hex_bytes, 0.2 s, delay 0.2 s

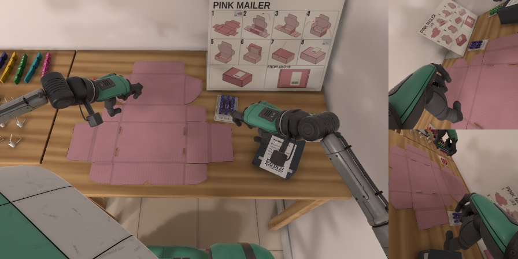R 142 633 345, -9 99 13, -74 -15 65, 30, tips 15 16 111, 16 77 109, 6 44 74, -10 41 66, -21 39 60. L -195 635 439, 9 99 14, -74 16 -65, 30, tips 15 -16 110, 16 -77 109, 6 -44 74, -10 -40 66, -22 -40 60. Base. Camera 781, 0 87 49, 100 0 0

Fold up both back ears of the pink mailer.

77B9DE9C477080D5BAAE78008008008008008008008008008008008008008008006DB90E95E86880BA51AF2800800800800800800800800800800800800800800800800800800
